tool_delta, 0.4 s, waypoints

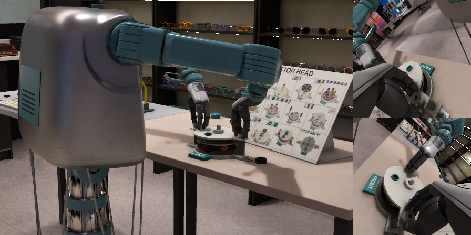R 201 395 1634, 1 100 0, -35 0 94, 16, tips 10 30 124, 24 61 125, 5 63 125. L 72 396 1772, 1 100 0, -42 0 91, 32, tips 15 -23 124, 24 -70 126, 6 -70 125. Base. Camera 1340, 0 21 98, 100 0 0

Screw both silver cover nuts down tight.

R499500500500500501506t499497500i500504500m498503500 L500500501500500500501t500500500i500500500m500500499 B500500500
